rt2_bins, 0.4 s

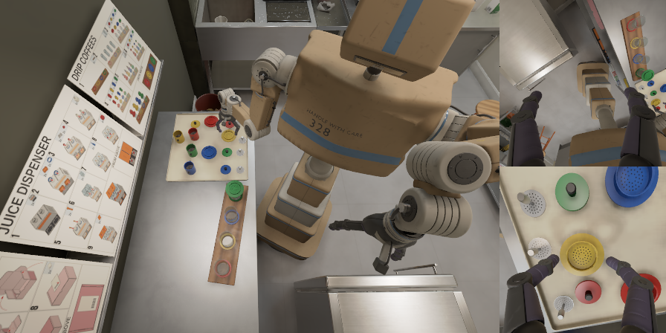R -40 -525 49, 17 5 -98, 25 -97 0, 74, tips 0 -46 146, 0 45 146. L 383 143 559, 0 0 -100, 0 -100 0, 126, tips 0 75 146, 0 -74 147. Base. Camera 601 -48 1134, -41 -22 -89, -47 88 0

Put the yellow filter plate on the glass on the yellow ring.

0 128 128 113 128 128 128 104 128 128 128 128 128 128 128 128 128 128 128 128 0 128 128 128 128 128 128 128 128 128
